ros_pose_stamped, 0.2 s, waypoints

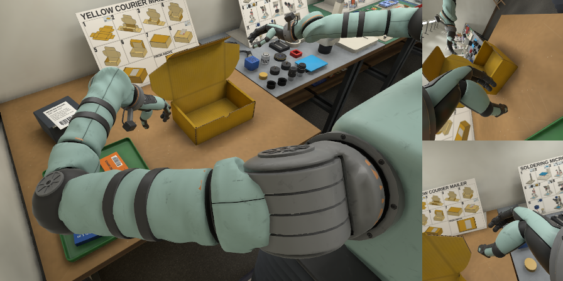R 658 -246 186, 37 76 -53, 90 -44 0, 40, tips 12 13 104, 18 65 106, 3 66 105. L 555 196 120, 24 0 -97, -2 100 -1, 41, tips 12 -13 105, 18 -66 105, 3 -67 105. Base. Camera -10 404 647, 57 -40 -72, -58 -82 0
right_pose: {position: {x: 0.6584, y: -0.2461, z: 0.1861}, orientation: {x: -0.743, y: -0.462, z: -0.410, w: 0.257}}
right_gripper: {position: 0.0398}
right_thumb: {thumb_x: 0.0125, thumb_y: 0.0131, thumb_z: 0.1043}
right_index: {index_x: 0.0182, index_y: 0.0653, index_z: 0.1057}
right_middle: {middle_x: 0.0035, middle_y: 0.0656, middle_z: 0.1051}
left_pose: {position: {x: 0.5546, y: 0.1957, z: 0.1198}, orientation: {x: -0.012, y: 0.993, z: -0.002, w: 0.119}}
left_gripper: {position: 0.0413}
left_thumb: {thumb_x: 0.0125, thumb_y: -0.0125, thumb_z: 0.1047}
left_index: {index_x: 0.0177, index_y: -0.0662, index_z: 0.1053}
left_middle: {middle_x: 0.0031, middle_y: -0.0667, middle_z: 0.1052}
base: {forward: 0.0000, left: 0.0000, turn_left: 0.000}

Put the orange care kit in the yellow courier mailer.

right_pose: {position: {x: 0.6584, y: -0.2461, z: 0.1860}, orientation: {x: -0.743, y: -0.462, z: -0.411, w: 0.257}}
right_gripper: {position: 0.0394}
right_thumb: {thumb_x: 0.0126, thumb_y: 0.0126, thumb_z: 0.1043}
right_index: {index_x: 0.0182, index_y: 0.0652, index_z: 0.1057}
right_middle: {middle_x: 0.0030, middle_y: 0.0649, middle_z: 0.1049}
left_pose: {position: {x: 0.5462, y: 0.2537, z: 0.1154}, orientation: {x: -0.014, y: 0.998, z: -0.002, w: 0.063}}
left_gripper: {position: 0.0456}
left_thumb: {thumb_x: 0.0125, thumb_y: -0.0089, thumb_z: 0.1047}
left_index: {index_x: 0.0177, index_y: -0.0694, index_z: 0.1053}
left_middle: {middle_x: 0.0031, middle_y: -0.0696, middle_z: 0.1052}
base: {forward: 0.0002, left: 0.0001, turn_left: 0.000}
